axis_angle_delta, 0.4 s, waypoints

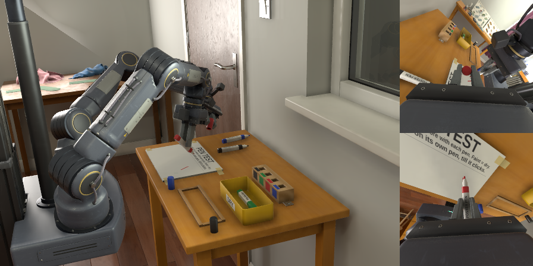R 419 79 102, -29 -14 -95, 53 -85 -4, 16. L 537 167 125, -17 -94 -29, -79 -5 61, 20. Base. Camera 86 -1306 645, 25 91 -34, 96 -29 -6

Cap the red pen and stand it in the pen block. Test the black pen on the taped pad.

right position: 1.5 -5.0 4.1; rotation: 0.74 -0.62 0.27 25.9; gripper: 0.0
left position: -1.1 -7.1 6.3; rotation: -0.67 0.70 0.26 11.0; gripper: 0.0
